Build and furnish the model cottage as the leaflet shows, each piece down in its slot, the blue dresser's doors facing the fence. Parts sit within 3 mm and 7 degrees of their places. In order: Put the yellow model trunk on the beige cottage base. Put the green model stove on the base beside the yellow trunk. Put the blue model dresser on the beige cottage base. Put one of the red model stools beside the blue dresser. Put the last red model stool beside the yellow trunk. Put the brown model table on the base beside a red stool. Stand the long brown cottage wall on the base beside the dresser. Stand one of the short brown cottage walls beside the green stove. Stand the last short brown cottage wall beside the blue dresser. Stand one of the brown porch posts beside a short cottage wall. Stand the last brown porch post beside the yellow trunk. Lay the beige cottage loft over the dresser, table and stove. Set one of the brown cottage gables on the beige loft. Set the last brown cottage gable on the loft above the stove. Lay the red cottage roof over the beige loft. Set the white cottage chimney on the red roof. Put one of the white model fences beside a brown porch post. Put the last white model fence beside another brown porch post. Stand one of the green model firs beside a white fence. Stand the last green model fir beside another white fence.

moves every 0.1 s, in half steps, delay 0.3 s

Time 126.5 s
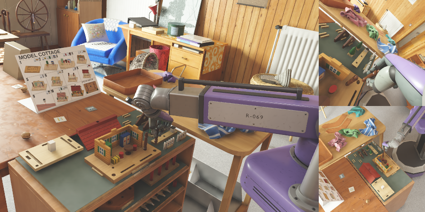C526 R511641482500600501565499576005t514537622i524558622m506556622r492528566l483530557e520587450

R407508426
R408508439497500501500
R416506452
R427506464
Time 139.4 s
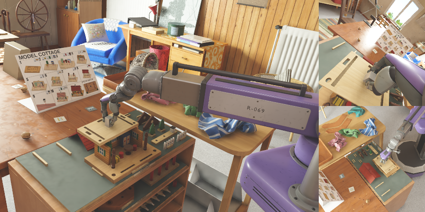C526 R468626477500600500424499565017t514531622i523563623m506564622r492529564l483531557e515575451

R512510501
hold
hold
hold
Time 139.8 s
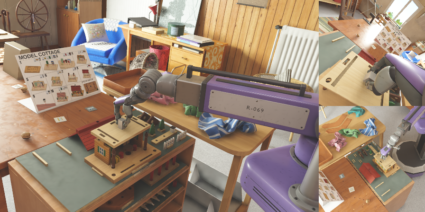C526 R478628478500600500424500565017t514531622i523563623m506564622r492529564l483531557e525577452

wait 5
R503504499494504501500
R503510499492506502500
R503512499493506503500
R501506498
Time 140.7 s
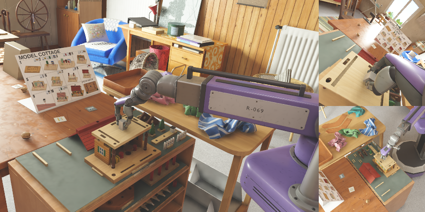C526 R478629478500600500424500565017t514531622i523563623m506564622r492529564l483531557e525577452

R501502498
R502502501
R502504501
R502506501
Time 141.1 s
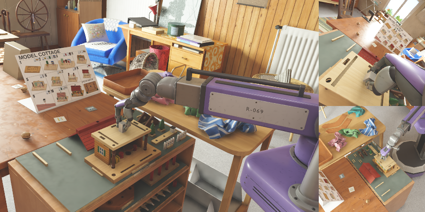C526 R478631478499600496427502568017t514531622i523563623m506564622r492529564l483531557e525579452

R503510499
R503514499
R503510499
hold
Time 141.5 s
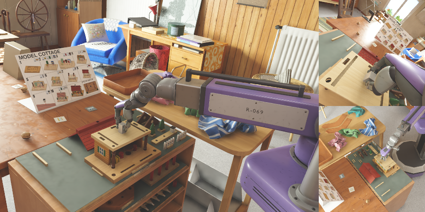C526 R478633478499600496427502568017t514531622i523563623m506564622r492529564l483531557e525580453

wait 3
Rt501509497i500496499m500496499r500500499
Rt500500499i500499500m500499500r500500501l501500500
Rt500499500i500501500m500501500r499500500l499500500
Rr500500499l499500500
Rt501500500i500502500m500502500r500500499l500500501
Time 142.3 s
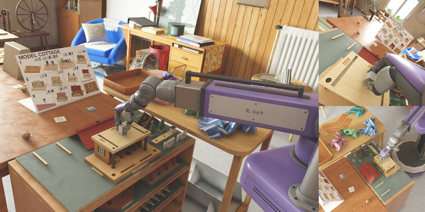C526 R478635478499600496427502568017t514531622i524563623m506564622r493529564l483531557e525581453

Rt500499500l501500500
Rt500495500i500506500m500505500r500500501l501500501
Rt500496500i500505500m500505500r499501507l500499505
Rt501497500r499501506l500501509
Rt501500500m500501501l500501507
Rr500501503l500501504
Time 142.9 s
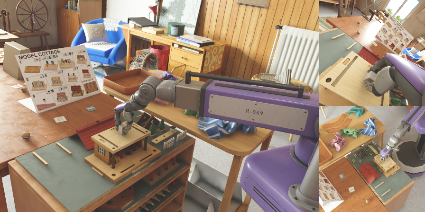C526 R478635478499600496427502568023t514528622i524566623m506567622r493529564l483531557e525582452

Rm500499500r500501503l500501507
Rr500501503l500501506
R503498499r499501503l500501505
R504498498r499501503
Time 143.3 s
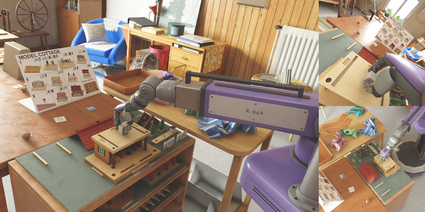C526 R478635478499600496427502568030t515525622i524570623m506570623r492530572l482531564e525582452

R505498496l500501502
R504486498
R503468499
R508450510r500499500
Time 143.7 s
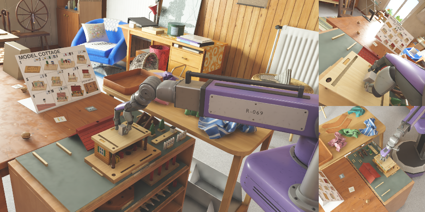C526 R479635478499600496427502568029t515525622i524570623m506569623r491532576l482532569e525582452

R515440527
R527456555
R540492583500498500500
R549522602501498498500
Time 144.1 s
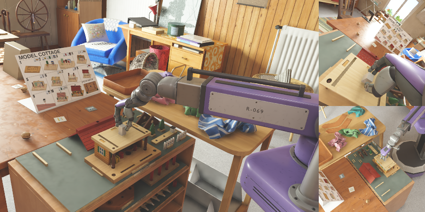C526 R479630478499600496427502568029t515525622i524570623m506569623r491532578l481532570e525577452

R550534607503498499500
R549534605
R551532606504498501500
R551532606
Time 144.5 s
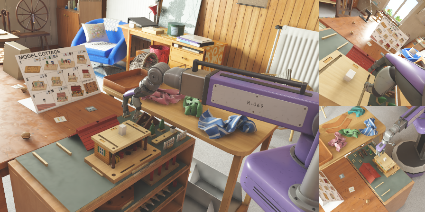C526 R486626493499600496426502567029t515525622i524570623m506569623r491531578l481532570e531575465

R551532606506498499500
R548532599
R544528591
R539524581
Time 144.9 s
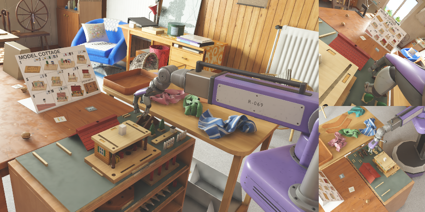C526 R495633514499600498425501566029t515525622i524570623m506569623r491531578l481532570e538581482

R534522567
R526522550503498499500
R517524531
R510522517
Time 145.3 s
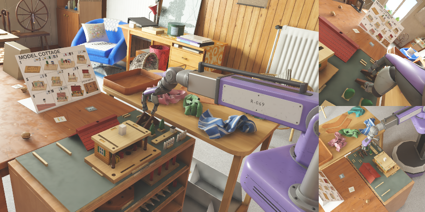C526 R504640533500600499425500566029t515525622i524570623m506569623r491531578l481532570e544586498

hold
hold
hold
hold
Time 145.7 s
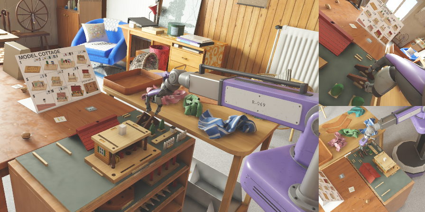C526 R508645540500600500424500565029t515525622i524570623m506569623r491531578l481532570e547590505

R503498499
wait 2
R503500499t500504500i500495500m500497500
R503502499t500505500i500493500m500496500
R502504501t500505500i500493500
R502506501498502499500t500505500m500496500
R502518501t500503499i500497500m500499500
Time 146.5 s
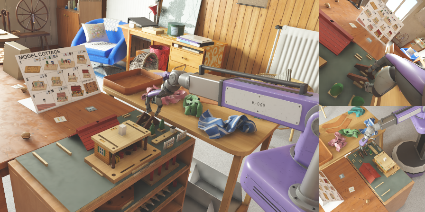C526 R508645540500600500424500565028t515526622i524569623m506569623r491531578l481532570e547591505

R501530498t501514495i499492498m500493498r500499497l501500498
R501536498t500501500i500499500m500498500r501500500l501500500
R504536498t501506498i500497499m500497499r500500499l501500500
R508526496t501510496i499494498m500496498r500499496l501499497
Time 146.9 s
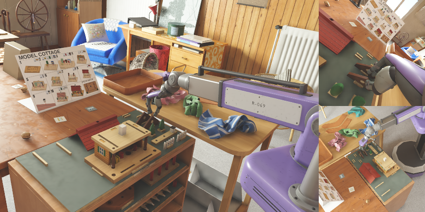C526 R508648541501600500425501566016t515532622i524562623m506564623r491531578l481532570e546593506

R513516492i499494499m500495498l502499496
R510506492t501508497i499494499
Rt501506498m500498499r500499496l502500496
Rt500503500i499495499m499498500r500499496l501500496
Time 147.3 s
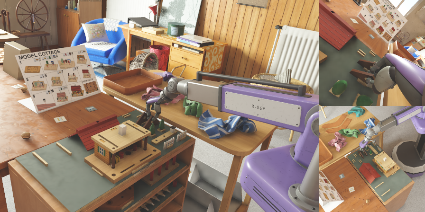C526 R508655540501600499425501566006t516539620i523558622m506560621r491531577l482532569e546599505

Rt500501500i500497499m499500500r500499496
Rt500499501i500499500m500502501r500499496l501500496
Rt502512498
Rt503518496
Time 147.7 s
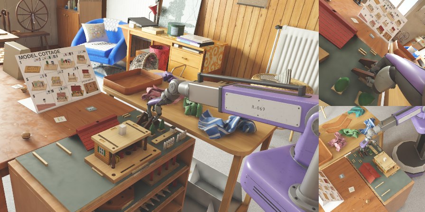C526 R509655539501600500425501566005t516539620i523558622m506559621r492529572l483531563e547599504

Rt503517496
Rt502512497i499494499m500499500
Rt501509497i498491498m500496499
hold
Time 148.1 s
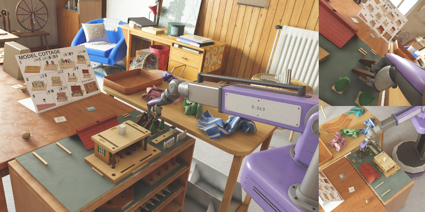C526 R509655539501600500425501566004t516542621i524561622m506562622r492528569l483531559e547599504

hold
hold
hold
hold
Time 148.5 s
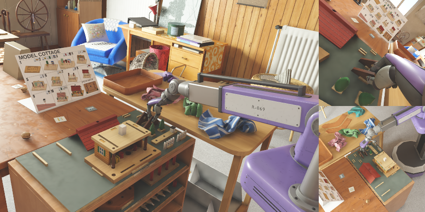C526 R509655539501600500425501566004t516543622i524562623m507563623r492528568l483531559e547599504

R503480499
R501458496
R497436483501502503500
R492426470501506503500
R485434458502518501500
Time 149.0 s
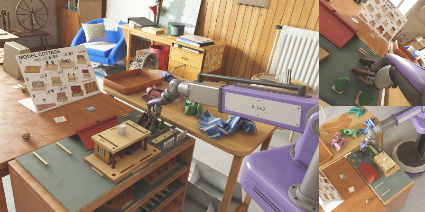C526 R509654539501600500425501566004t516543622i523561623m507563623r492528568l483531559e547598504

R482450451502530501500
R478464444502544501500
R478468441502556501500
R477470438502564501500
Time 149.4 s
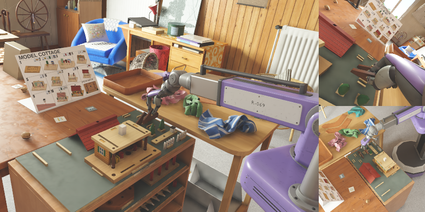C526 R507642535500600500428500569004t515543622i523561622m507563623r492528568l483531559e546588498

R479472439504568501500
R479472442504570501500
R478474444504572501500
R478474444506572499500
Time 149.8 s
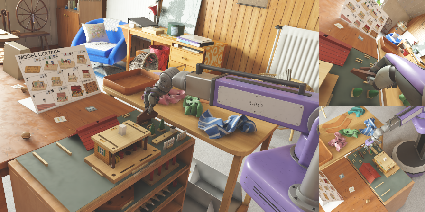C526 R503635523499600501457498590004t515543622i523561622m507563623r492528568l483531559e537583482

R477474442504572498500
R476472440504570498500
R475474441502568497500
R477474442502560497500
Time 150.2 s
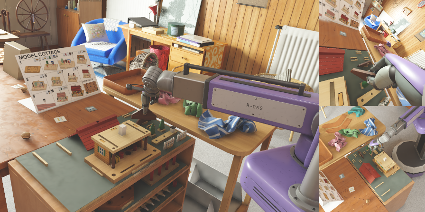C526 R498630512499600505504495600004t515543622i523560622m507563623r492528568l483531559e523580468

R477476442499552497500
R480484448499538497500
R481494453499526497500
R488512465498514499500
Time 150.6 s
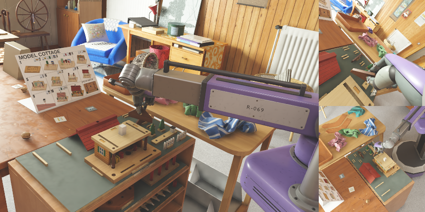C526 R493625500503600508548492587004t515543622i523560622m507563623r492528568l483531559e505576459

R493524478
R498520492
R499506497498500499500
hold
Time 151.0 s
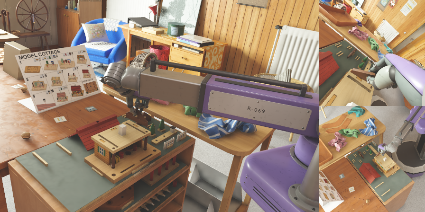C526 R489624491505600508565491576004t515543622i523560622m507563623r492528568l483531559e495575454

hold
hold
hold
hold
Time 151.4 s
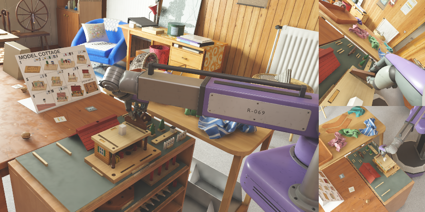C526 R489626490506600507565491576004t515543622i523560622m507563623r492528568l483531559e495577454

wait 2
R503500502495504504500
R505500503491508506500
R507500505487510508500
R507500505487510508500
R505500506489510509500
R504502505490508508500
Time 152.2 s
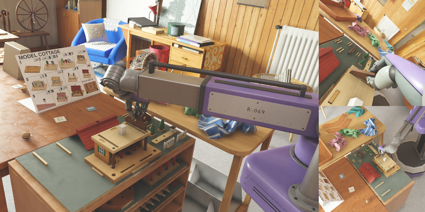C526 R489627490504600503568496574004t515543622i523560622m507563623r492528568l483531559e495577455

R503506502492506504500
R503510499496502502500
R503510499
R503508499
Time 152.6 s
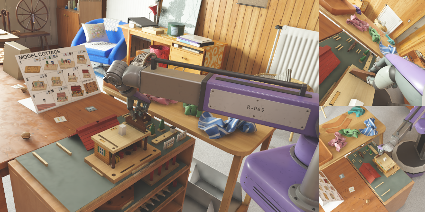C526 R489628491498600495572505569004t515543622i523560622m507563623r492528568l483531559e496575460

R502506501
R502506501
hold
hold
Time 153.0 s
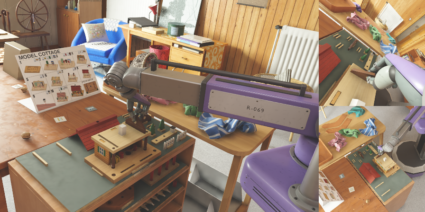C526 R490630491498600494572506569004t515543622i523560622m507563623r492528568l483531559e497576461

R503498499
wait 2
Rt501505498i499496499m500498499
Rt501500500i500501500m500499500
Rt500499500m500501500
Ri500501500
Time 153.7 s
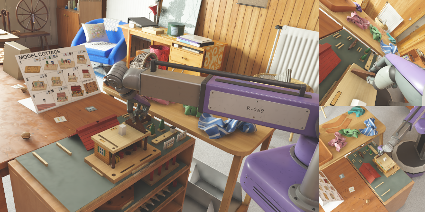C526 R490631491498600494572506569004t515543622i523560622m507563623r492528568l483531559e497577461

Rt500499500i500501500m500502500
Ri500501500
Rt500495500i500505500m500505500r500500501l500500501
Rt500488500i500508500m500508500r500501503l499500502
Rt500487500i500508500m500508500r500502506l499501508
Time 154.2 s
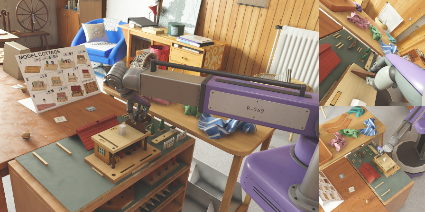C526 R490631491498600494572506569008t515541622i523562623m507565623r492528568l483531559e497577461

Rm500504500r500502506
Ri500501500r499502506l500502507
Ri500498500m500498500l500500504
Rl500501504
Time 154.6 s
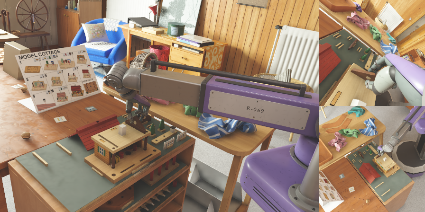C526 R490631491498600494572506569026t515530622i523570623m507572623r492530573l482531564e497577461

R504496501m500497500r500500501l500500502
R506484502l500501502
R504462501
R499450512500498500500
R494452530500496500500
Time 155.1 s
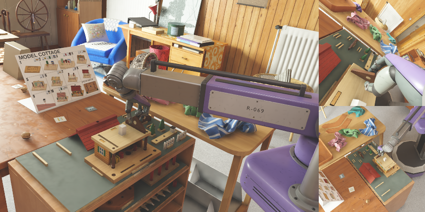C526 R490631491498600494572506569028t515527622i523569623m507571623r491531578l482532569e497577461

R491472548500486500500
R492496558503472499500
R493516563503456499500
R495526567503444499500
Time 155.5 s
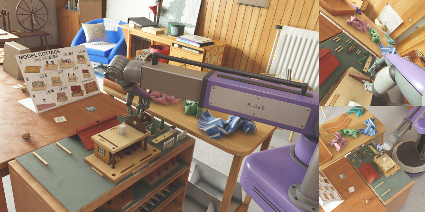C526 R489623493498600494571506570027t515527622i523569623m507569623r491531579l482532570e496571463

R497528571503434502500
R500526570503428502500
R505524567503426502500
R509524564505426503500
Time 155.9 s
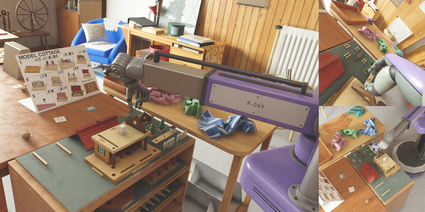C526 R488624506500600494551505586027t515527622i523569623m507569623r491531579l482532570e499572471

R513524562505424503500
R516524562505424503500
R519526564504426505500
R522526566504428505500
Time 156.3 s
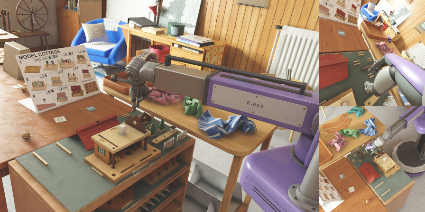C526 R488630519502600496504504600027t515527622i523569623m507569623r491531579l482532570e511577479

R525526566502434504500
R529524564502440504500
R530524559501452506500
R529522554501466506500
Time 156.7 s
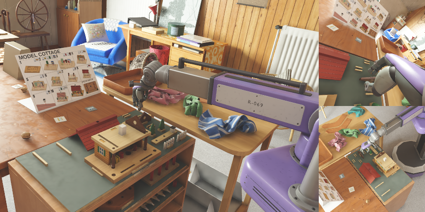C526 R491635532502600499454502589027t515527622i523569623m507569623r491531579l482532570e525582493

R525524544501478503500
R521528529
R513524516
R507512505
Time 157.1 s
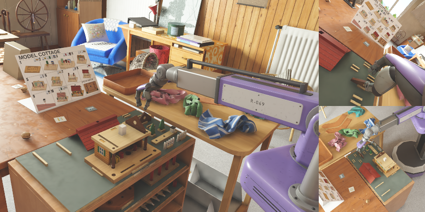C526 R496640544500600500427500569027t515527622i523569623m507569623r491531579l482532570e535587509

hold
R503498499
hold
hold
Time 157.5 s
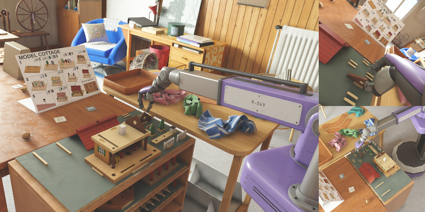C526 R498645549500600500424500565027t515527622i523569623m507569623r491531579l482532570e537591513

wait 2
R503500499t500504500i500498500m500496500
R503502499t500506500i500496500m500495500
R503504499m500495500
R503506499500498500500i500496500m500496500
R503516499t500504499i500499500r500500499
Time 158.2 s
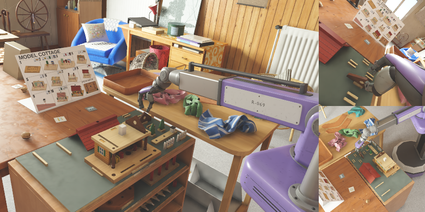C526 R498646549500600500424500565024t515528622i523568623m507568623r491531579l482532570e537591513

R503528499t501512496i500495499m499494498r500499497l501499498
R503538499t500500499i500498500m500499500r500500499l500500501
R503536499l500500501
R508528496t499493502m500502501
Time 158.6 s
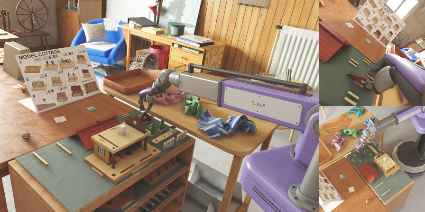C526 R498648549500600500424500565014t515534622i523564623m507563623r491531579l482532570e537593514

R511514491t500497501
R510504492
hold
hold
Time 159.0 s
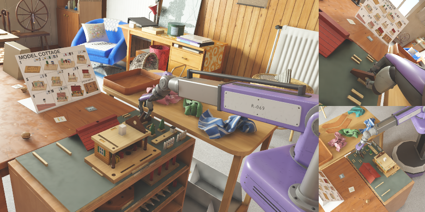C526 R499655548500600500424500565014t515533622i523562623m506562623r491531578l482532570e538599514

R503496499
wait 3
Rt500507500
Rt502515497
hold
Rt502509497
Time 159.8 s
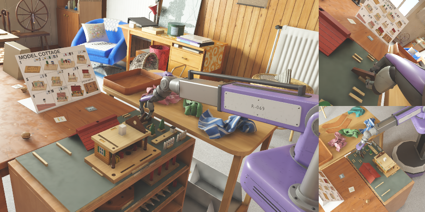C526 R500655548500600500424500565014t515533622i523562623m506562623r491531578l482532570e539600513

Rt502510496
Rt502513494i500499500
Rt503516493
Rt503517491
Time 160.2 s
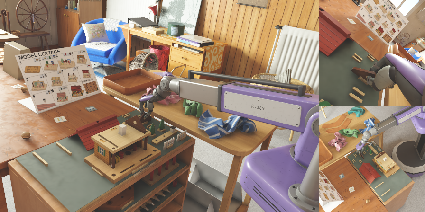C526 R500656548500600500424500565005t516543620i523563623m506564623r491531578l482532570e539600513

Rt503517490
Rt502517490
hold
hold
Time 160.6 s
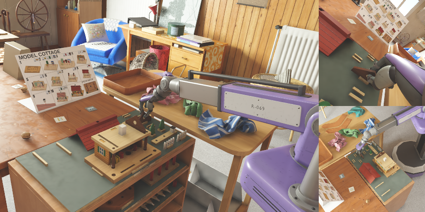C526 R500656548500600500424500565003t517548619i524566623m506566624r491531578l482532570e539600513

R503476499
R501452498
R494422491
R484406484500502500500
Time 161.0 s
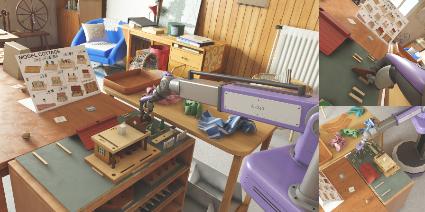C526 R500655548500600500424500565003t517549619i524567623m506567624r491531578l482532570e539600513

R467404467500510500500
R449418450500518500500
R437436432502530501500
R433450425502540501500
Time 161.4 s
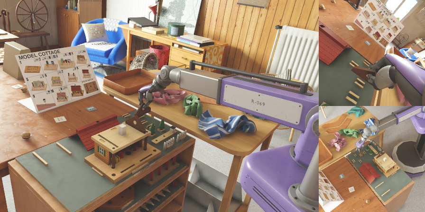C526 R497640546500600500425500566003t517549618i524567624m506567624r491531578l482532570e538589511

R434460416503550502500
R436468412503556502500
R443470410503562502500
R450470410503564502500
